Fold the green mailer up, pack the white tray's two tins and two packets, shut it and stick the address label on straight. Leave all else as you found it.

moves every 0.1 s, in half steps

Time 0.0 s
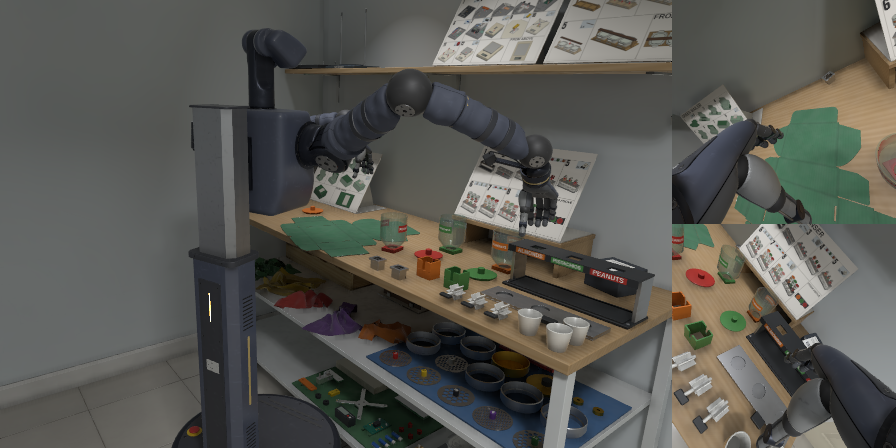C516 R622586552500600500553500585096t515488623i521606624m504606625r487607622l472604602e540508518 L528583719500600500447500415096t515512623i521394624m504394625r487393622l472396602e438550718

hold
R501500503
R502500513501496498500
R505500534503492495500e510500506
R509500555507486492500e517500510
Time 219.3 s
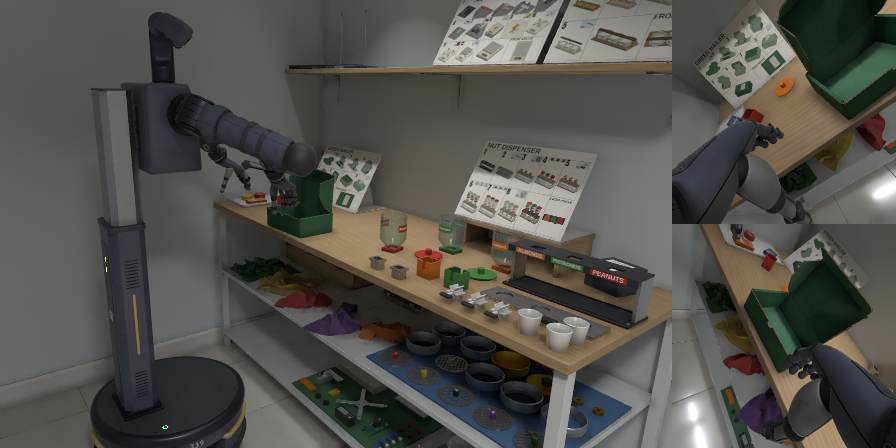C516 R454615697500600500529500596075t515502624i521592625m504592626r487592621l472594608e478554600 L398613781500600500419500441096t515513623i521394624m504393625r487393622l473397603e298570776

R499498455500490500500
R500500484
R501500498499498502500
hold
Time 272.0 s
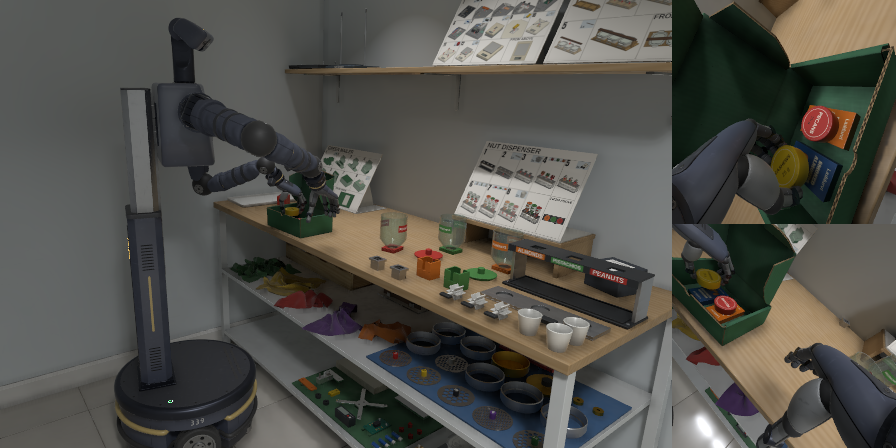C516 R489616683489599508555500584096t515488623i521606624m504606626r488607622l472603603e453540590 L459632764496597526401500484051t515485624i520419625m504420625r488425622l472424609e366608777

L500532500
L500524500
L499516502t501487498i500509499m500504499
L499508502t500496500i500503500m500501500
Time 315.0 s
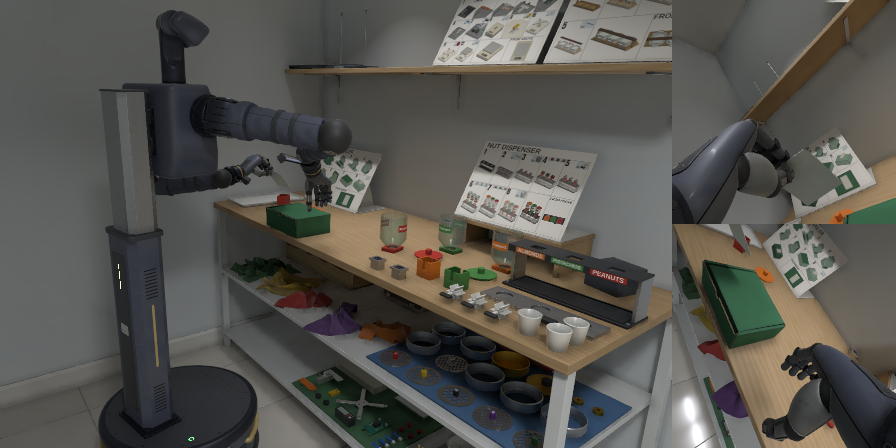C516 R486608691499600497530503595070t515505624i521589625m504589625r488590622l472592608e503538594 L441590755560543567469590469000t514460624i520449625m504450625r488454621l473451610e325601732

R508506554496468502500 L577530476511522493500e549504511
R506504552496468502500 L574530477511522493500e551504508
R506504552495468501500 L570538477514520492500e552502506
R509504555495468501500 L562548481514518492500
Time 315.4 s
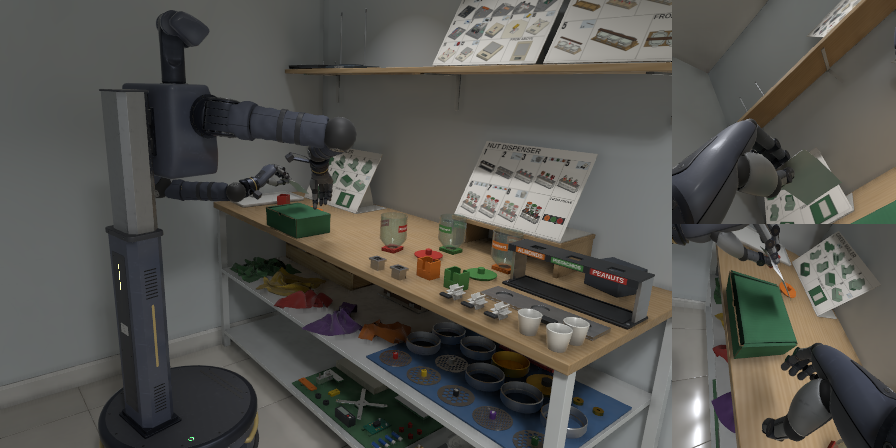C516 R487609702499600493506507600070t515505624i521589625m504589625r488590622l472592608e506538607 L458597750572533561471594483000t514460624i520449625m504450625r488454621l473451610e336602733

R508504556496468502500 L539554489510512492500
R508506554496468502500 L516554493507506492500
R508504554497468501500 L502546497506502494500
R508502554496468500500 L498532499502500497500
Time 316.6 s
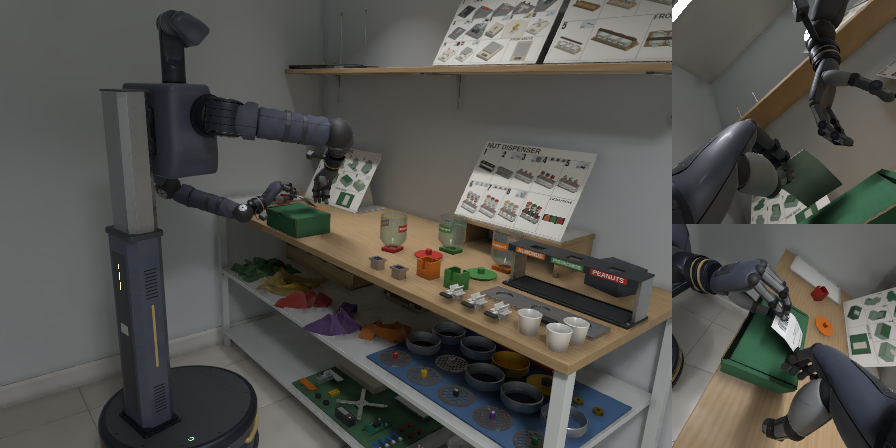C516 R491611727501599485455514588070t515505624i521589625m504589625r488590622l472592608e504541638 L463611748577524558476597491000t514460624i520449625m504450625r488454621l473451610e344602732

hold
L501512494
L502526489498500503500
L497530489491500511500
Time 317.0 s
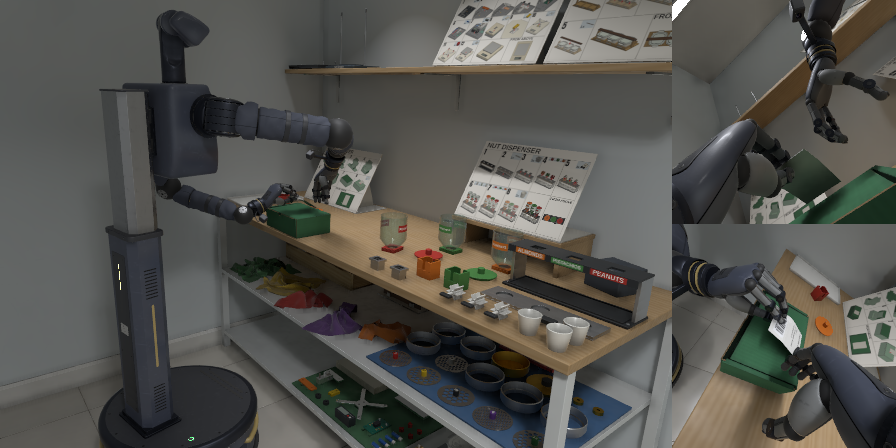C516 R491611727502599485455514588070t515505624i521589625m504589625r488590622l472592608e504541638 L464613747577526558475596491000t514460624i520449625m504450625r488454621l473451610e344603731

L493528491485500521500
L491528495482500526500
L493528496480500525500
L497522498484500519500
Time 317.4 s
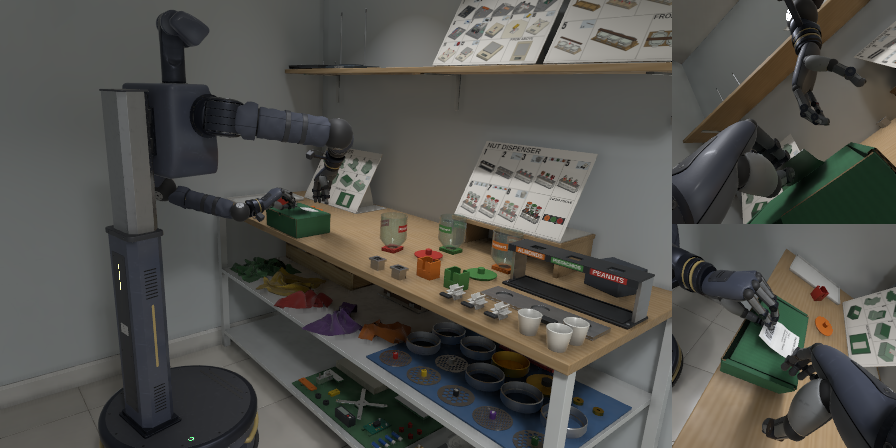C516 R491611727502599485455514588070t515505624i521589625m504589625r488590622l472592608e504541638 L462621745571546553459589478000t514460624i520449625m504450625r488454621l473451610e340604729

L500516500490500513500
L500508500495500509500
L500502500
hold
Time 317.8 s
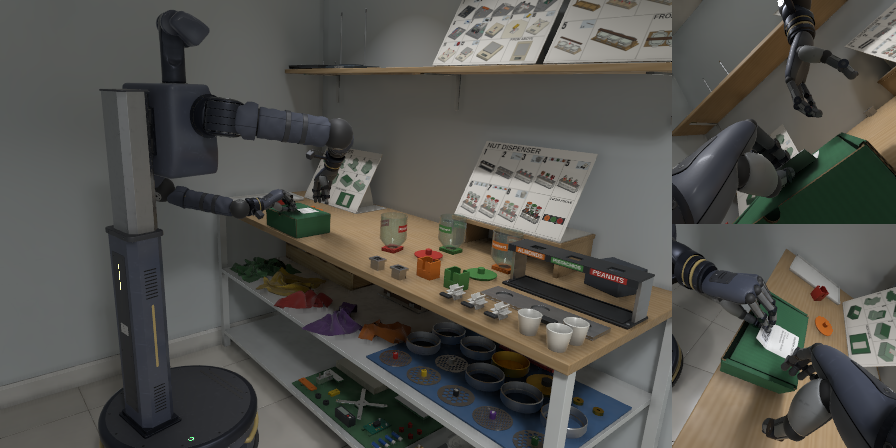C516 R491611727502599485455514588070t515505624i521589625m504589625r488590622l472592608e504541638 L462623745567553551453584474000t514460624i520449625m504450625r488454621l473451610e339604728

hold
R482512526
R462522552
R453526563
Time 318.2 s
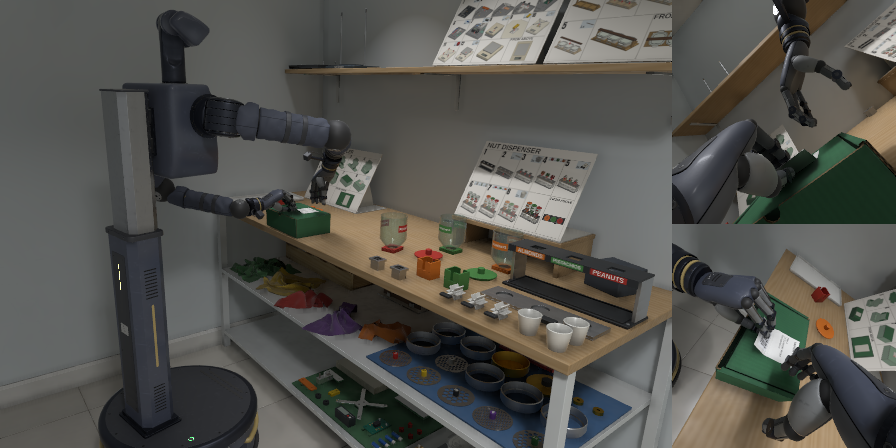C516 R487614733501599485455514588070t515505624i521589625m504589625r488590622l472592608e502543644 L462623745567553551453584474000t514460624i520449625m504450625r488454621l473451610e339604728

R455528559e475512562
R461536549 L500500500
R473542537
R485534521
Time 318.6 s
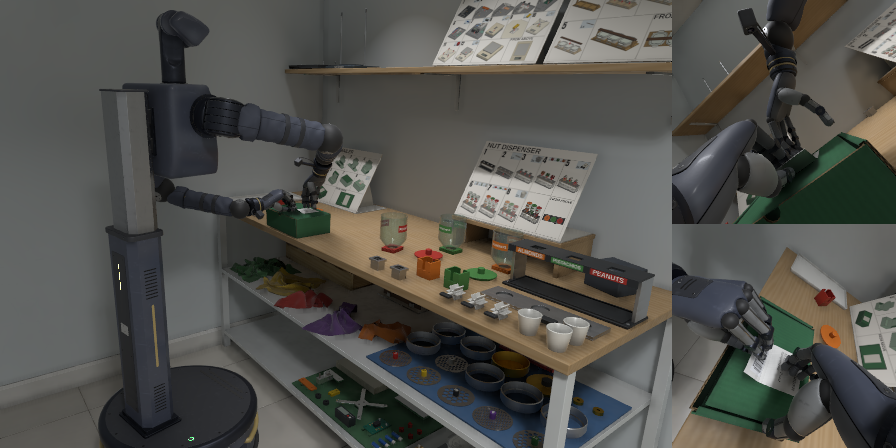C516 R478622744501599485455514588070t515505624i521589625m504589625r488590622l472592608e497547656 L462623745568553551453584474000t514460624i520449625m504450625r488454621l473451610e339605728

R494520506
R500512500
R502514497
R502516497m500502501
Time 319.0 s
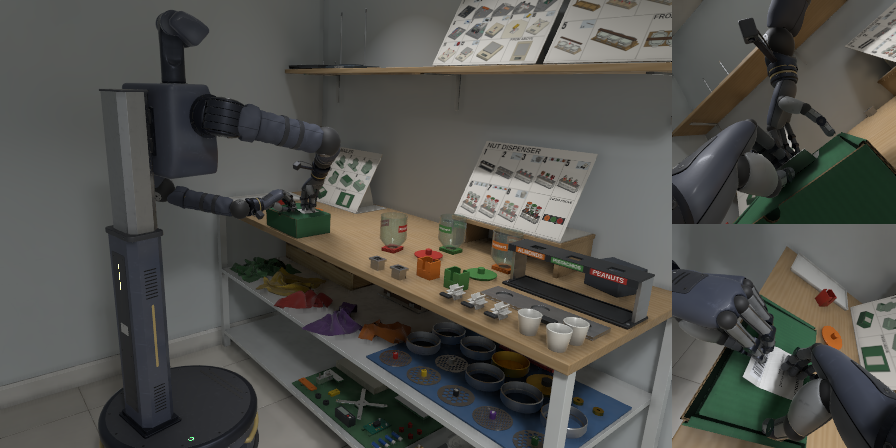C516 R478624745501599487455513589068t515505624i522589625m504587625r488590622l472592608e496549657 L462623745567553551453584474000t514460624i520449625m504450625r488454621l473451610e339604728

Rm500503501
Lt500489496m501504498r500502499
Ri499501501m499504501
Ri499502501m499505501 Lt500492497i500506498m500503499
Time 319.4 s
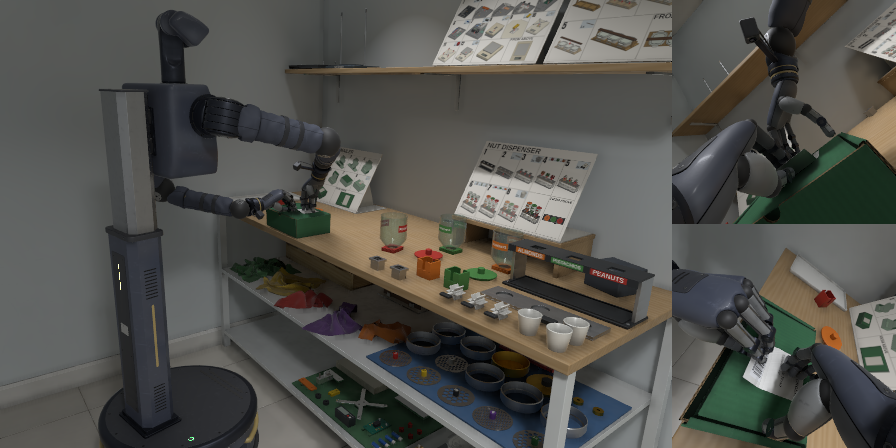C516 R478624745501599487455512589068t515505624i522588626m504587625r488590622l472592608e496549656 L462623745568553551453584474000t514460624i520449625m504450625r487454621l473451610e339604728

L502496501t500497499i500502499m500501499r501500500
Ri499502500m500506501 L503494502t500501500i500499500m500499500r500499500l500499500
L505492503t500502500i500497500m500498500r500497500l500497500
Ri498503499 L505492503t500503500i500496500m500496500r500496500l500496500
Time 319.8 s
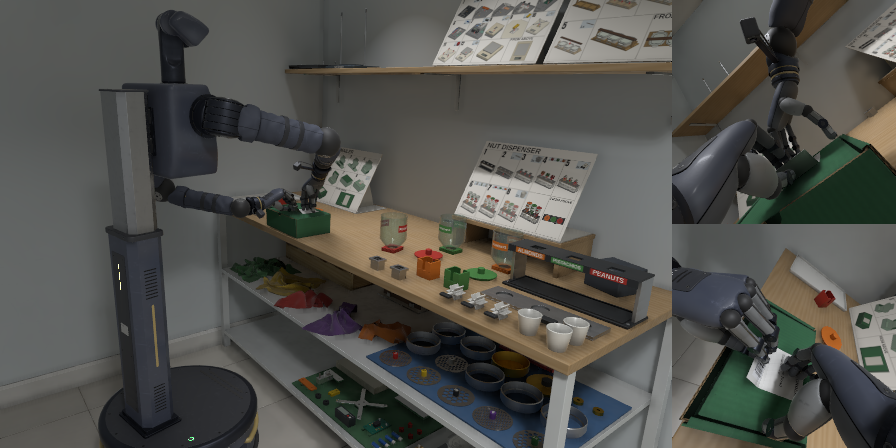C516 R478624745501599488455512589069t515504624i521588626m504588625r488590622l472592608e496549656 L463622745568553551453584474001t514464624i520448625m504448625r487452621l473449609e340604728

Rm500506501 Lt500503500i500495500m499495500r500495500l500495500
Rm500507502 L502498501t501508500i500490500m500489500r500485501l499485501
Ri500501500 Lt501508499r500487500l499487500
Rm499507502 Lt502508499i501494500r500491500l499492499
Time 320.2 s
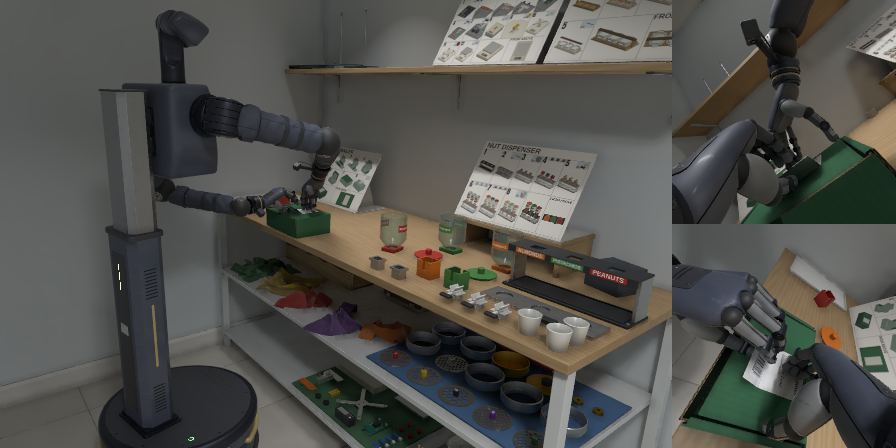C516 R478624745501599488455512589070t515504624i520591625m504588625r488590622l472592608e496549656 L463621745568553551453585474020t514473624i520438625m504438625r487438621l472436610e340604728

Ri501499500m499508502 Lr500497500l500497499
Lt501502500
Rm499509502
Ri501499500 L497498498t501499500r500499500
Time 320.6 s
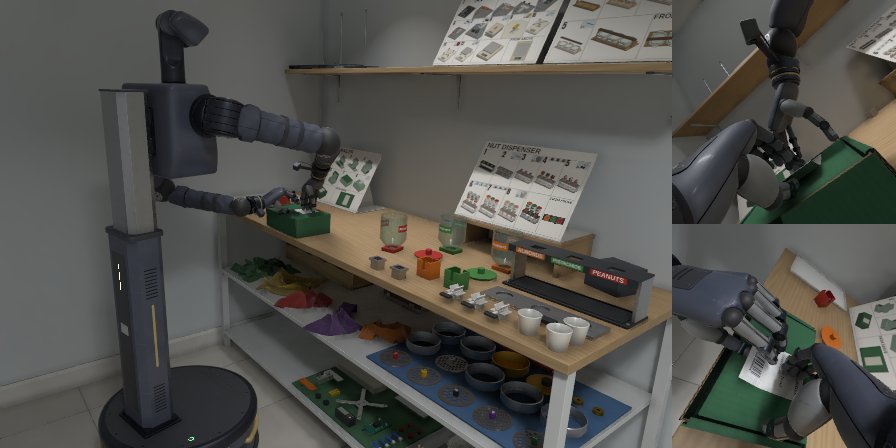C516 R478624745501599488455512589069t515504624i521590625m504588625r488590622l472592608e496549656 L463621745568553551453585474025t515476624i521437625m504437625r487437621l472434609e340604728

L493496496t501498500
R502502501500500500500m499510502 L502502501t501497500
Lt500496500
Rm499508500 Lt501497500
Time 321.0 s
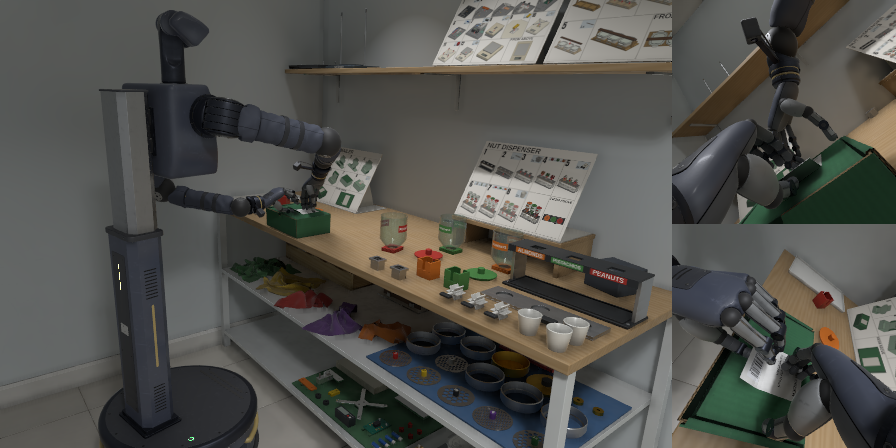C516 R478623746501599489455511589072t515504624i521589625m503593627r488590622l472592608e496549656 L463621745568553551453585474022t515474624i521437625m504437625r487436621l472434609e340604728

Rm500505500
Rm500504500 L501502503t501498500
Rm500503500 Lt501498501
Rm500502500
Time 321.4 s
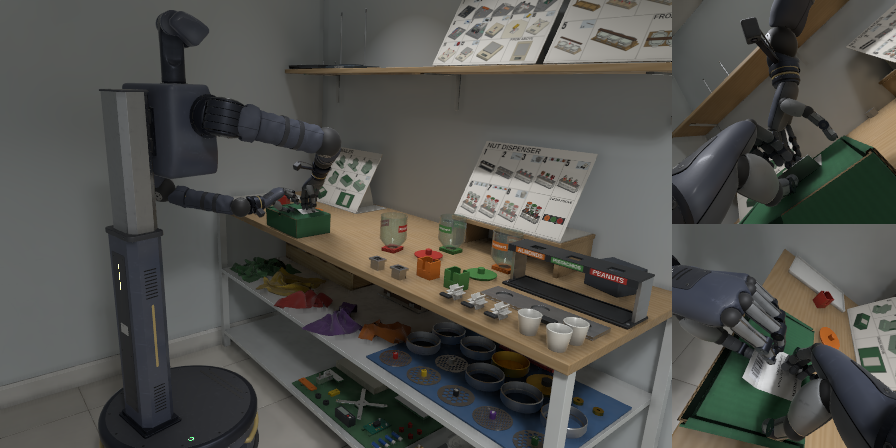C516 R478623746501599489455511589072t515505624i521589625m504593626r488590622l472592608e496549656 L463621745568553551453584474019t515471624i521437625m504437625r487436621l472434609e340604728

R500510500m500501499
R500512500
Rm500501500 Lt500501500
Rm500500501 Lt500502500
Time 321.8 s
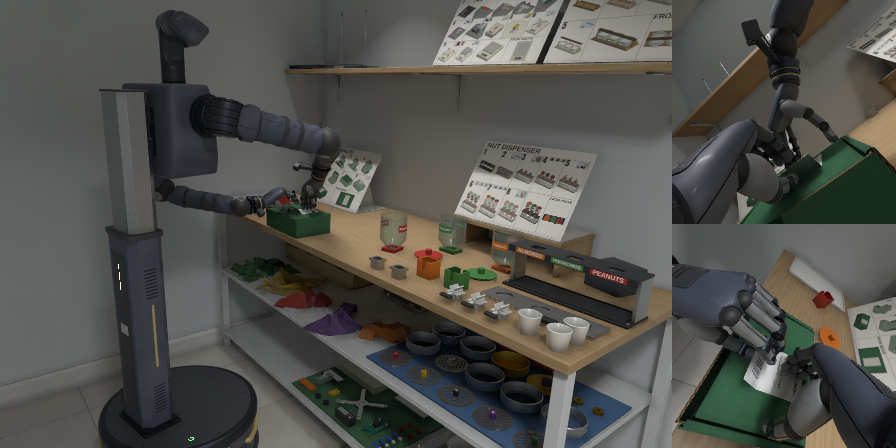C516 R478624746501599489455510589071t515505624i521589625m504592625r488590622l472592608e496549656 L463621746568553551453584474019t516470625i521437625m504437625r487436621l472434609e340604728

hold
Rm500500501 Lt500502500
Rm500499501 Lt500502500
L497500498
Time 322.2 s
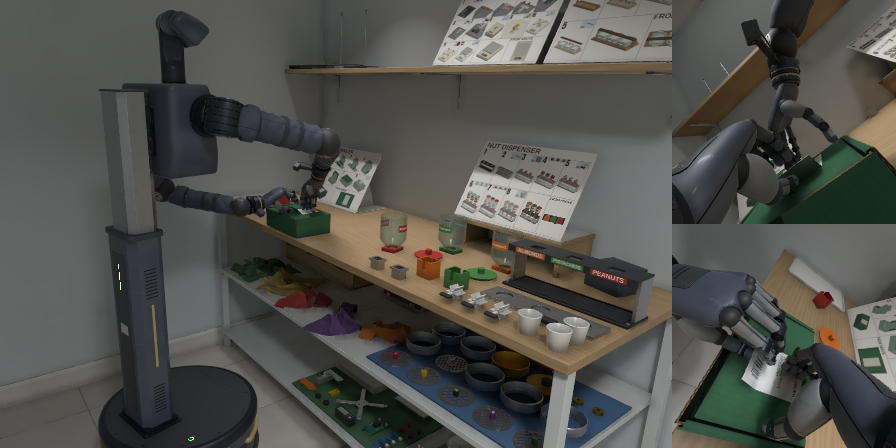C516 R478624746501599489455510589071t515505624i521589625m504591625r488590622l472592608e496550656 L463621745568553551453584474020t516472625i521437625m504437625r487436621l472434609e340604728

L494498494t499502500
Rm500499501 L492498493
L491496492t499499499
Rm500499501 L489494491t499498499
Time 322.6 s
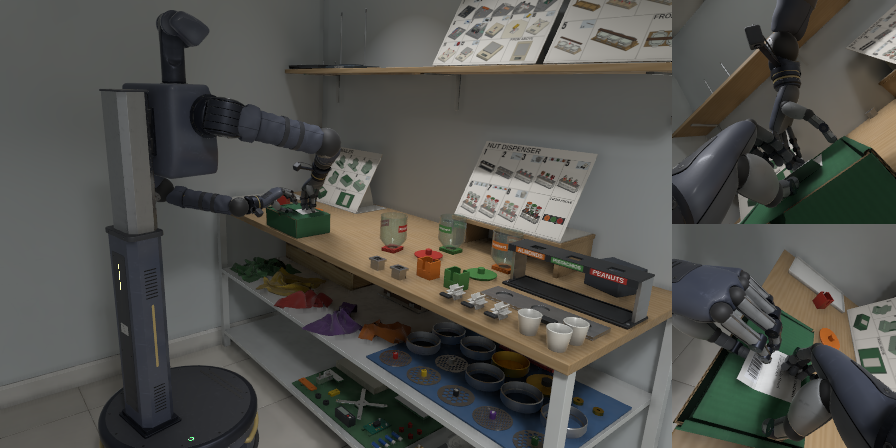C516 R478624746501599489455510589070t515505624i521589625m504590625r488590622l472592608e496550656 L461621744568553551453585474022t515474624i521437625m504437625r487436621l472434609e338605728

L490498494t500497500
Rm500499501 L491500495t500496500
Rm500498501 L491498495t500497500
L492498493
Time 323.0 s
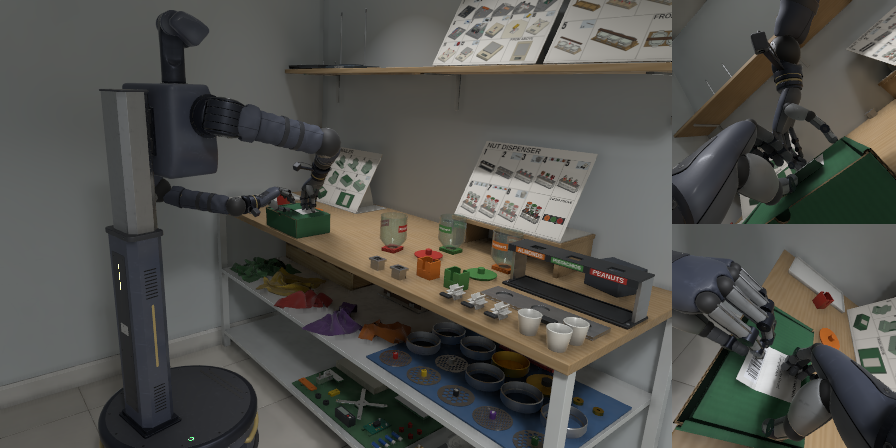C516 R477624746501599489455510589070t515505624i521589625m504590625r488590622l472592608e496550656 L459620743568553551453584474018t515470624i521437625m504437625r487436621l472434609e336605727

L492498493
L492498493
L495498497
Rm500498501 L498500499
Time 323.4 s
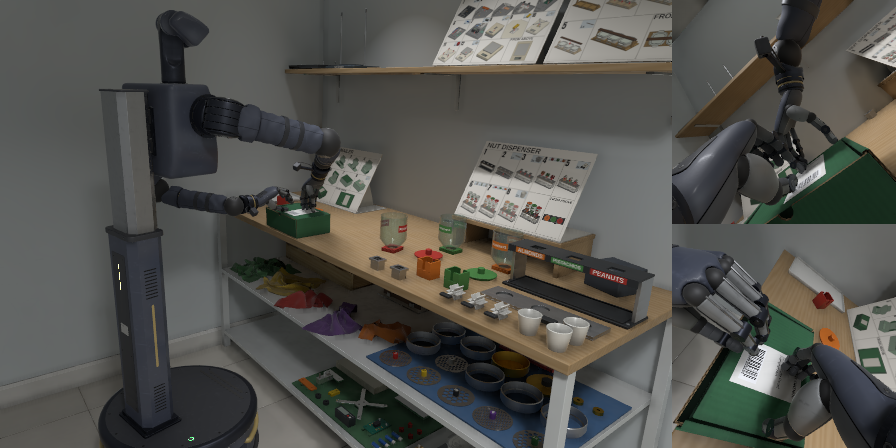C516 R477624746501599489455510589070t515505624i521589625m504590625r488590622l472592608e496550656 L457620741568553551453584474018t515470624i521437625m504437625r487436621l472434609e334605727

hold
hold
L471472506
L440448518
R501502494 L432450543e429466541
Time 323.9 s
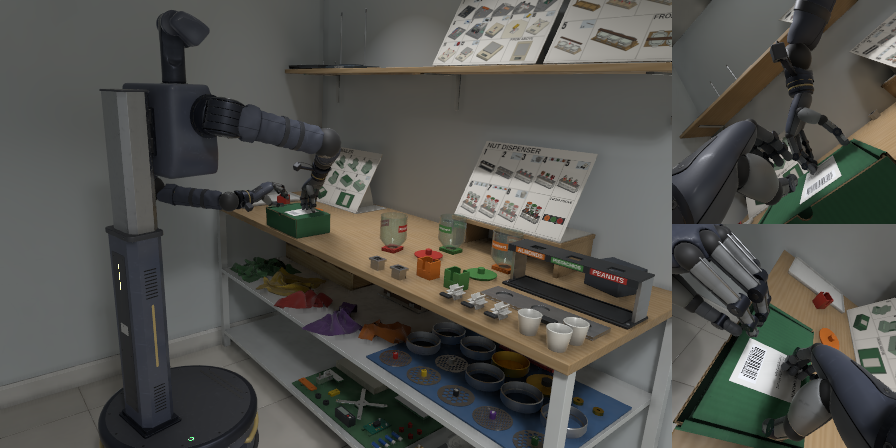C516 R478624746501599489455510589070t515505624i521589625m504590625r488590622l472592608e496550656 L450614743567553551453584474018t515470624i521437625m504437625r487436621l472434609e327603729

R500492496 L437462567e432456550
R501486503496500500500 L439466578e433448549
R498484511m500500499 L437466579e434444544
R495490516497500501500m500501499 L435466578e435440543
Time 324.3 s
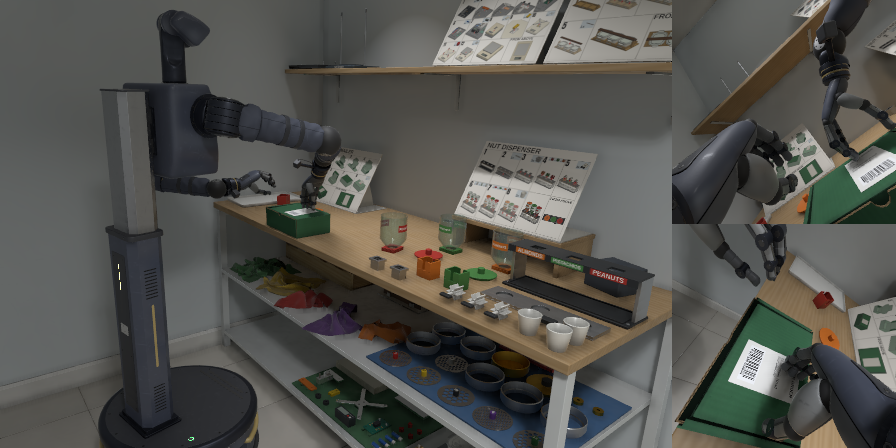C516 R477621747501599487455512589069t515505624i521589625m504588626r488590622l472592608e496548657 L436606759568553551453584474018t515470624i521437625m504437625r487436621l472434609e312592740

R496494519496500500500 L437468574e441438537
R495496520496500500500m500501500 L450474561
R495498520 L465482542
R496500511498500499500 L482492522
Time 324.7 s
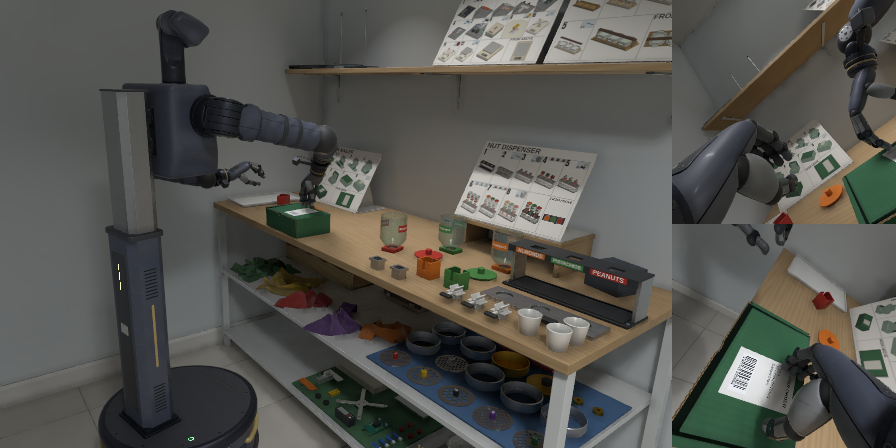C516 R476620751501599485455514588070t515505624i521589625m504589625r488590622l472592608e492548662 L425600772568553551453584474018t515470624i521437625m504437625r487436621l472434609e302580746

hold
R501498498
L501500498
hold
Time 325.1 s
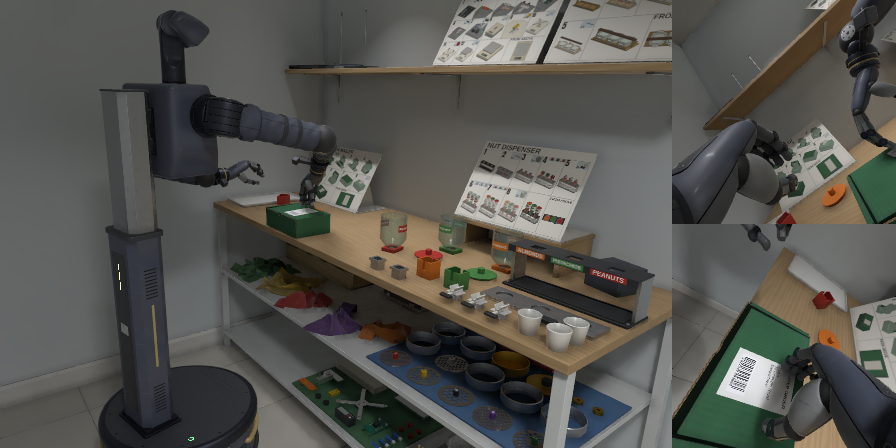C516 R476620751502599484455515588070t515505624i521589625m504589625r488590622l472592608e492548663 L424600773568553551453584474018t515470624i521437625m504437625r487436621l472434609e301579746

hold
R500508500
R500516500502500501500
R500520500
